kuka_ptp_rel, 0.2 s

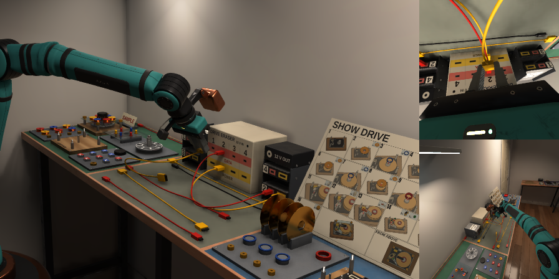R joints 69 11 89 35 68 -75, 441 -675 128, 57 -4 -82, 7 100 1, 22. Camera -761 -1619 576, 77 58 -27, 61 -79 3

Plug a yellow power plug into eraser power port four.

PTP_REL {A1 1.13, A2 2.88, A3 -1.32, A4 0.06, A5 -3.28, A6 1.56}
GRIP(0.4)
